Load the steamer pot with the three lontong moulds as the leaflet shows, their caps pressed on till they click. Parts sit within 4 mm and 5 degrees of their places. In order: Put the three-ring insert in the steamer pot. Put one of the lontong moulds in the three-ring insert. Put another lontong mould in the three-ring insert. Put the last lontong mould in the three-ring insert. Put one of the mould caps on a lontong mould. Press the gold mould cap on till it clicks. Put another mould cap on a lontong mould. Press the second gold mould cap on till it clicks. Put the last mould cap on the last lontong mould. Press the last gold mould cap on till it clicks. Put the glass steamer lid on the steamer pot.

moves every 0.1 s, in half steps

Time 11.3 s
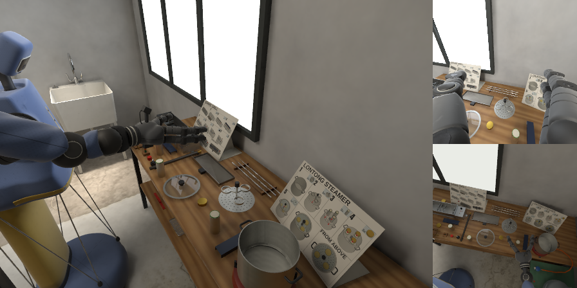C531 R470595439570517570570503429152t500408677i515590678m485590678e325521342

R496496501t500501500i500499500m500499500
R498500502t500509500i500491500m500491500
R499504504t500512500i500488500m500488500
Rt500511499i500489499m500489499
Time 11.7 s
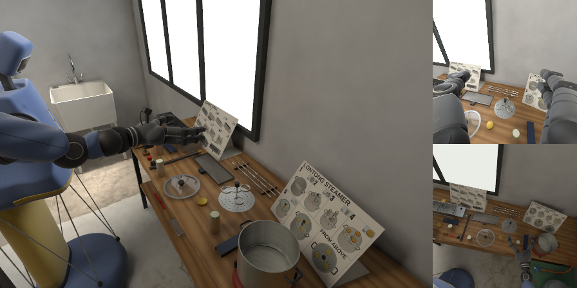C531 R471596440570517570570503429139t500418677i515580679m485580679e326522342

R500500502t500508499i500490499m500490499
Rt500507500i500489500m500489500
R496496501t500506500i500488500m500488500
Rt500506500i500488500m500488500
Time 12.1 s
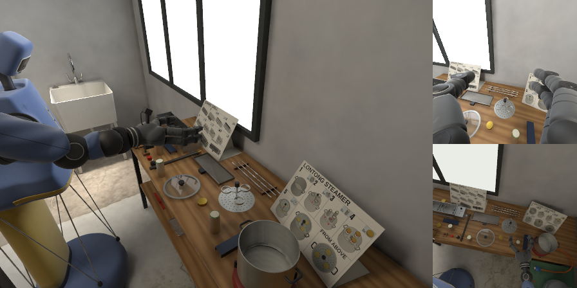C531 R471596439570517570570503429117t500427677i515566678m485566678e326522342

Rt500507500i500488500m500488500
Rt500508500i500488500m500488500
R495494503t500508500i500488500m500488500
Rt500509500i500488500m500488500
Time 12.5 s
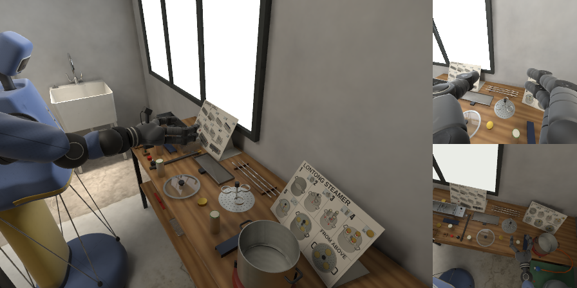C531 R471595440570517570570503429093t500436677i515552678m485552678e326522342

Rt500509500i500488500m500488500
R495496503t500510500i500488500m500488500
Rt500510500i500488500m500488500
Rt500510500i500488500m500488500
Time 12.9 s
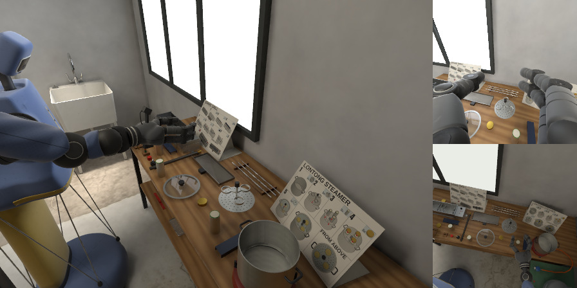C531 R470595440570517570570503429071t500446677i515540678m485540678e326521342

Rt500512500i500495500m500495500
Rt500512500i500495500m500495500 B503502502
Rt500512500 B513508510
Rt500501500i500498500m500498500 B526516521
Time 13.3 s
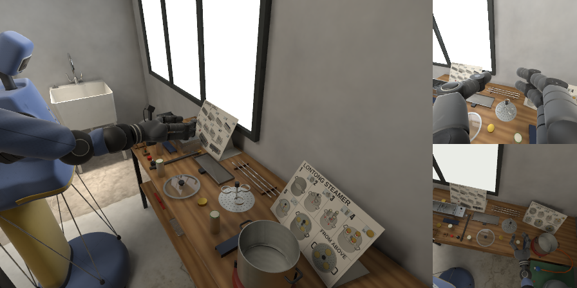C531 R473595447568516571572503431048t500462677i515532678m485532678e330522345

Rt500508498i500491498m500491498 B535523528
Rt500505500i500499500m500499500 B537525531
Rt500510498i500495499m500495499 B534522528
Rt500500501i500503501m500503501 B525515520
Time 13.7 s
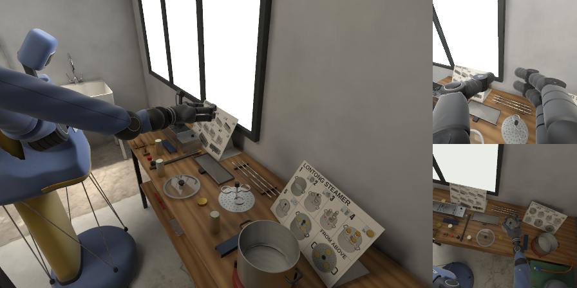C531 R490596482562517577578503437036t500469676i515528677m485528677e354521366

Rt500500501 B512507510
hold
Ri500502500m500502500
hold
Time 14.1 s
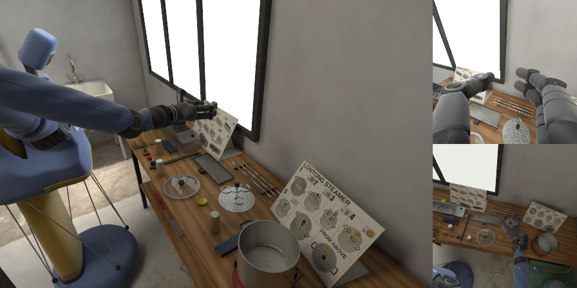C531 R489595483561516578578503438041t500467677i515530678m485530678e357522369

hold
hold
hold
hold
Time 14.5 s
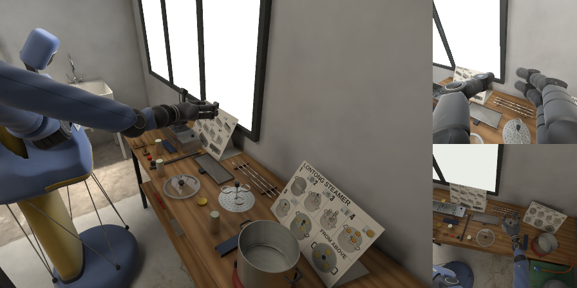C531 R490595484561517577578503438041t500467677i515531678m485531678e358521370

hold
R498498501
R500500500
R501500496500502500500
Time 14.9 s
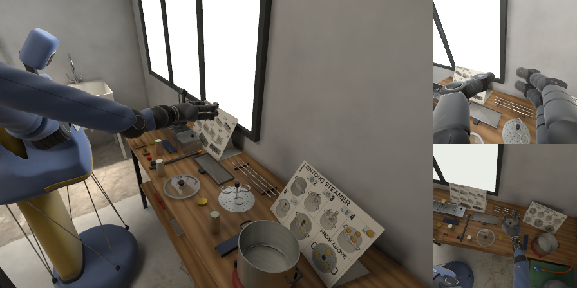C531 R490595484561517577578503438041t500467677i515531678m485531678e358522370

R502500492e498514487
R502500488499504502500e496518484
R503500484501504502500e497520482
R505504483501506502500e499522481
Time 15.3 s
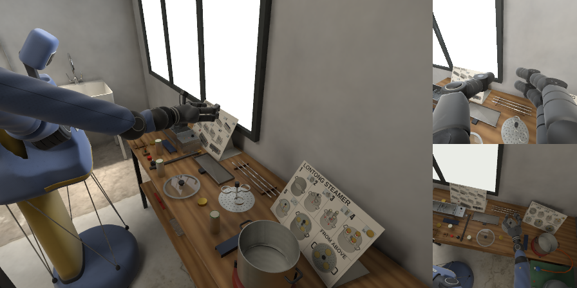C531 R492597480563517576576504435041t500467677i515531678m485531678e357524367

R508508481501506502500e498524479
R509506478501506502500e496526478
R510508474501508502500e495528475
R511510472501508504500e494532473
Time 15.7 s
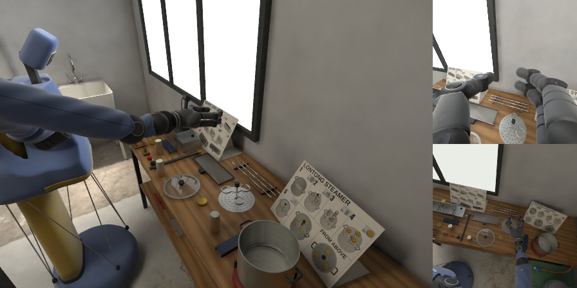C531 R495599474567518573573507432041t500467677i515531678m485531678e356529363

R511512470501508504500e494534473
R511514470501510504500e494536473
R514516469503510505500e494540471
R514520467503510505500e496540472
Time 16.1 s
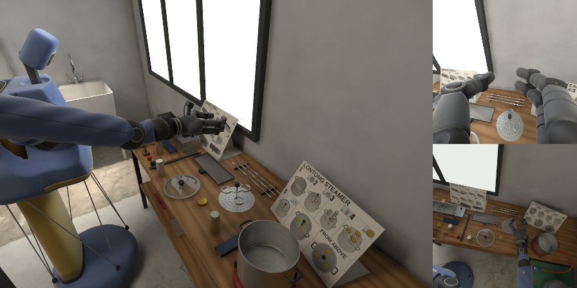C531 R499603467571519568568511427041t500467677i515531678m485531678e355536357

R514522467502510507500e497544470
R514524469502510507500e499546470
R514526469502510507500e499550470
R514530469502512509500e499552470
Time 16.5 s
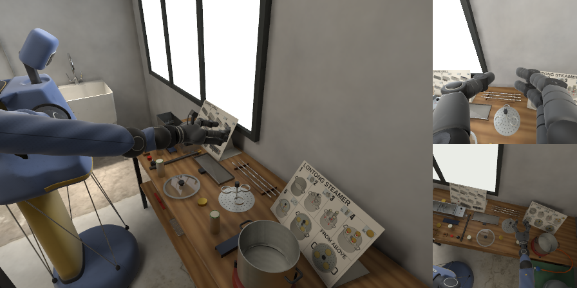C531 R503610459574522563561516423041t500467677i515531678m485531678e354546351

R514532469502512509500e500554473
R515534471502510509500e504554474
R514538475501510511500e506558475
R515540477501510511500e508558475
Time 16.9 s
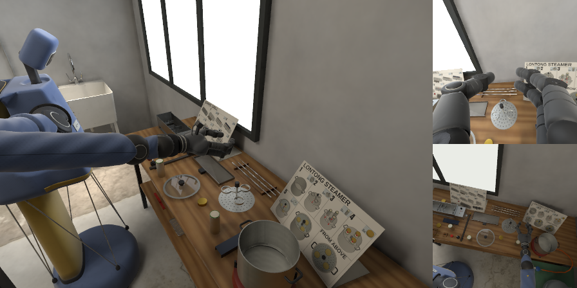C531 R507619452577527558554522419041t500467677i515531678m485531678e354558345

R514540481501510511500e511558478
R513542485503508511500e514558481
R514544488503508511500e516562482
R513546491500508513500e519560485
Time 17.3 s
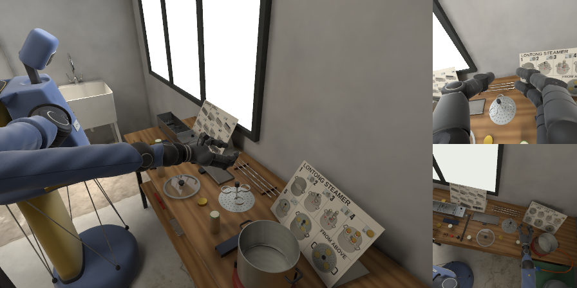C531 R510628449578531554548527416041t500467677i515531678m485531678e357572340

R511546497498508512500e522558488
R512544502498506512500e526558491
R513544506500506513500e526558491
R512544508500506513500e530554497
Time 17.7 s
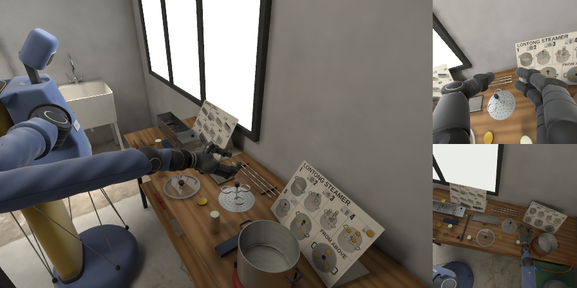C531 R514641449577539551540532414041t500467677i515531678m485531678e363585338

R511544512498504512500e534552500
R509542517497502511500e534552500
R508538521497502511500e537552503
R509538524496504513500e542548506
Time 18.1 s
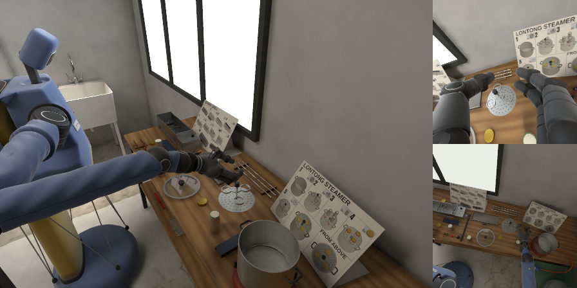C531 R517651452574547549535534413041t500467677i515531678m485531678e371596339

R509534526496502513500e541542508
R508532528495500511500e541540510
R506528529493500510500e542536513
R505526531493500510500e547534516
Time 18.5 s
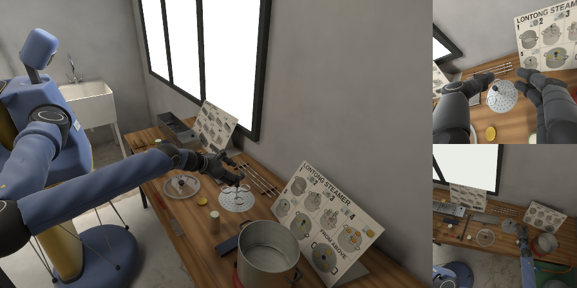C531 R519659458570555546532534412041t500467677i515531678m485531678e380605341

R507522533493500510500e549530519
R507520533493500510500e550522521
R505518533491500508500e547520518
R503510532489498507500e546520522
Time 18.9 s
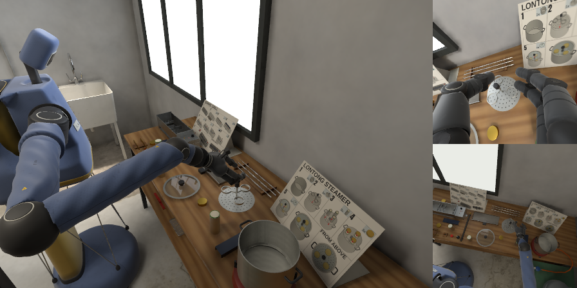C531 R521664465566562543531531410041t500467677i515531678m485531678e391611346

R503508532489498507500
R503506530489500507500
R504504528490498505500
R504500528490498505500
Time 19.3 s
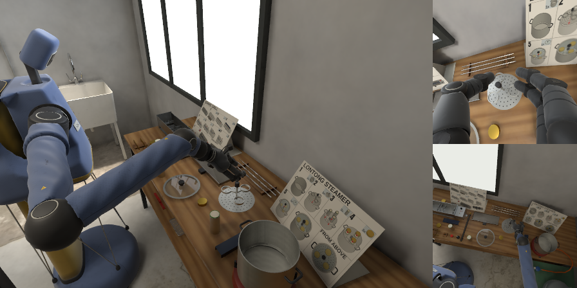C531 R522667472562568540531525408041t500467677i515531678m485531678e401614351

R502496528490498505500
R501494525489498503500
R501494523489498503500
R502492520489500503500
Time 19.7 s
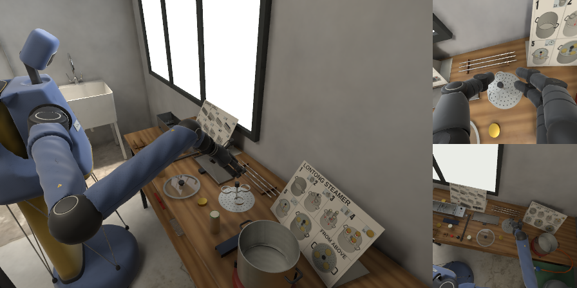C531 R523666477559572535532519407041t500467677i515531678m485531678e410617357

R502488520489500503500
R502486520489498503500
R501486517489498501500
R500486515489500501500
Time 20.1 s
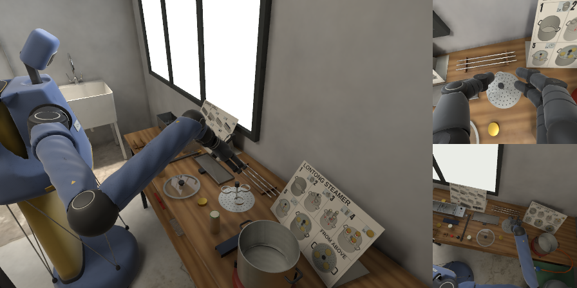C531 R524664480558576530533512406041t500467677i515531678m485531678e418618364

R501486511489500501500
R501486511491500502500
R500486508492500500500
R499486510492500500500
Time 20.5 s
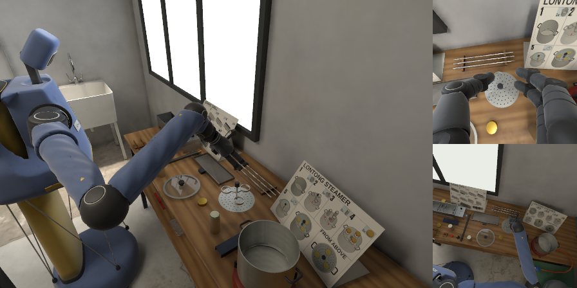C531 R524662482558577526533507406041t500467677i515531678m485531678e423618368

R500486508494500500500
R500486506494500500500
R498486506494500500500
R498488506494500498500
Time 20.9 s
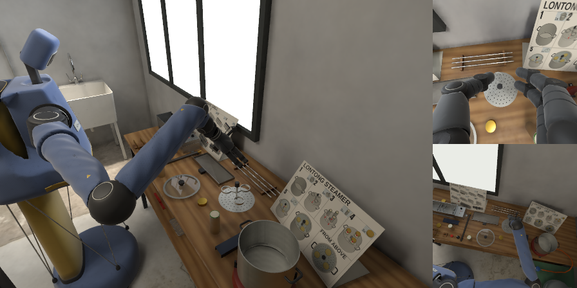C531 R525659483558579522533502406041t500467677i515531678m485531678e427617372

R499490504496500499500
Re495450494
R498494501498500499500
R498494501e494448494
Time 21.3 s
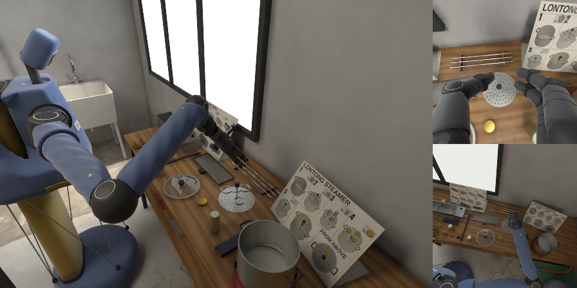C531 R525659483558579521533500406041t500467677i515531678m485531678e428617373

Re483416487
R496496501500500500500
hold
hold
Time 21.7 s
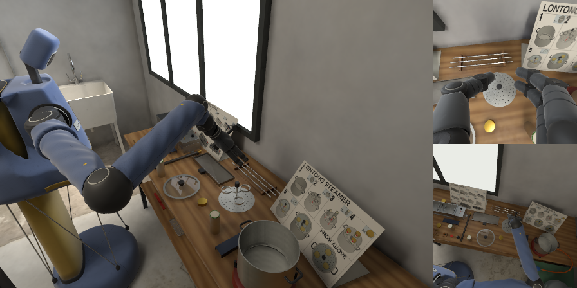C531 R525659484558579521533500406041t500467677i515531678m485531678e427606372

R502520513499518502500
R510546528499536504500
R517564541498548506500e574490585
R518572543498556506500e582474607
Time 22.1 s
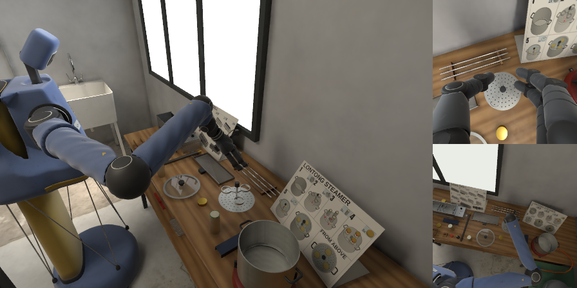C531 R528670489558581504506501400041t500467677i515531678m485531678e437605384

R513580540498554506500e577470611
R509590532499546504500e564466605
R506580521498530501500e542468575
R502558509498512501500e520482537
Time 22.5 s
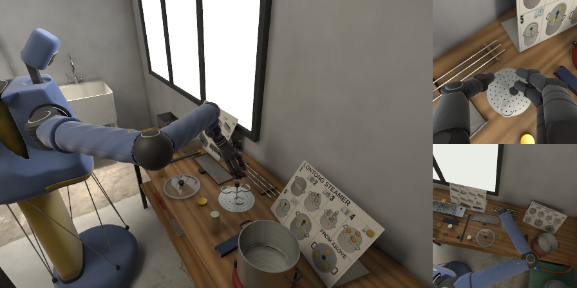C531 R531689494555582487477500403041t500467677i515531678m485531678e450597405

R496534501e507494512
Re501500502
hold
hold
hold
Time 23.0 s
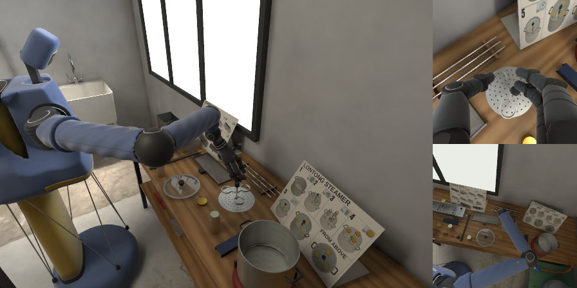C531 R531692495555583487477500403041t500467677i515531678m485531678e451596407

R498498501
hold
R499498502
hold
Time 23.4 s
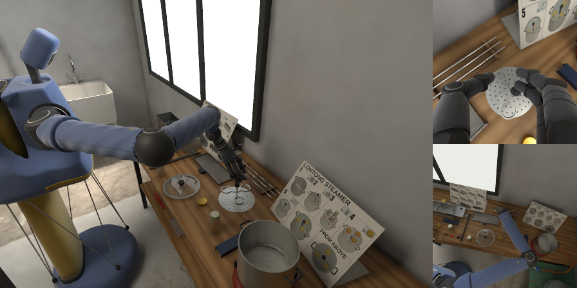C531 R531692495555583487477500403041t500467677i515531678m485531678e451596407

hold
R494494500t500502499
R477492487t500503499i500499500m500499500e488482484
R461494476t500511497i500493498m500493498e481476473
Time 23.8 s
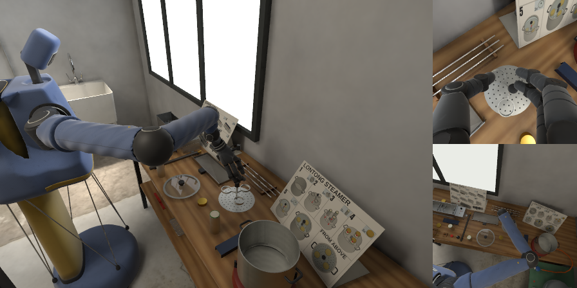C531 R528692492555583487477500403039t500470676i515531678m485531678e450594406

R461506476t500501500i500499500m500499500e483496472
R472524483t500509497i500492498m500492498e491514481
R486536492t500497501i500500501m500500501e498520491
R494534500t500504500i500497500m500497500
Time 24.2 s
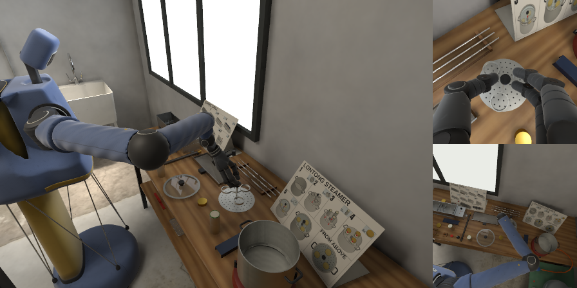C531 R524697489555583487477500403027t500476674i515525677m485525677e448594402

R497516503t500495502i500502501m500502501
Ri500501501m500501501
hold
hold
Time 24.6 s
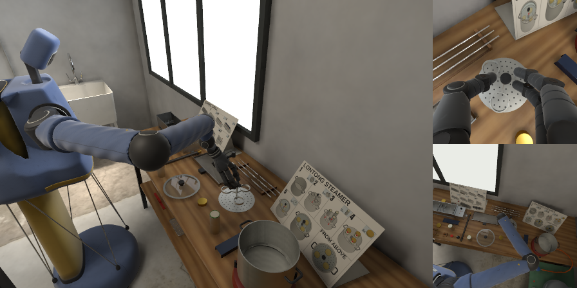C531 R523699489555583487477500403033t500472676i515527678m485527678e448595402

hold
hold
R498500501t500504500i500495500m500495500
R498504499
R498504499t500504500i500495500m500495500
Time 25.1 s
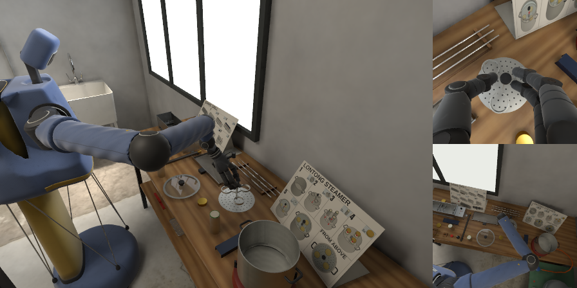C531 R524700489555583487477500403027t500474676i515524678m485524678e448596402

R498504501t500504500i500495500m500495500
R498502501t500504500i500495500m500495500
R498500501t500504500i500495500m500495500
Rt500504501i500495500m500499500
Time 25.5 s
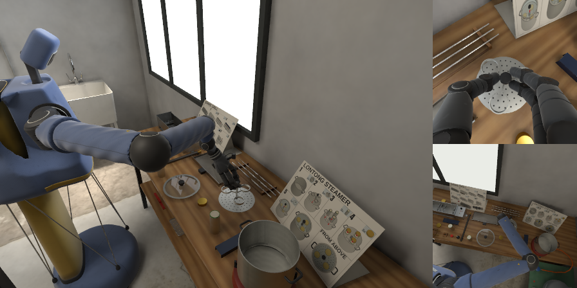C531 R524702489555583487477500403017t500479677i515517678m485519679e448596402

Rt500499501i500495500
Rt500499500i500498500
Rt500510496i500493497m500491497
Rt500519493i500488495m500485495
R498492501t500520492i500487494m500485494
R498482501m500485494e499490498
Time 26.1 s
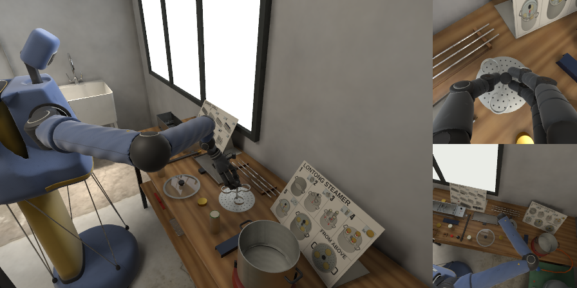C531 R524701489555583487477500403013t500481676i515515678m485518678e448596402

R498472501i500487494e499478498
R496466501t500519492i500486495m500483494e499472498
R496460501t500520491i500485494e499470496
R498450501t500522489i500484493m500481492e499464496
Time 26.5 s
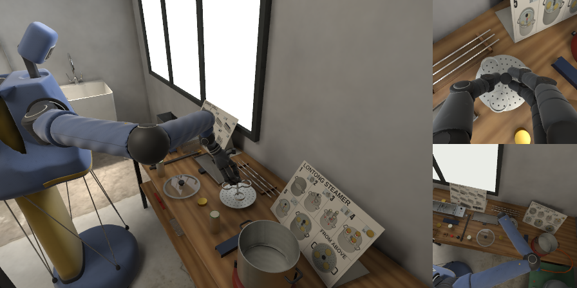C531 R524693489555583487477500403012t500481676i515514678m485518678e448590402

R498444501t500525488i500482492m500479491e499458496
R496448501e499458498
R496452501t500524489m500478491e499462498
R498458501e499466498
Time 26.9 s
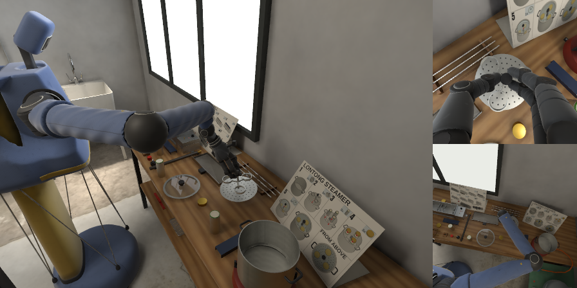C531 R524683489555583487477500403011t500482676i515514677m485518678e448579402

R498460501e499470498
R498464501e499472496
R498460501e501468498
R497454503e501462498
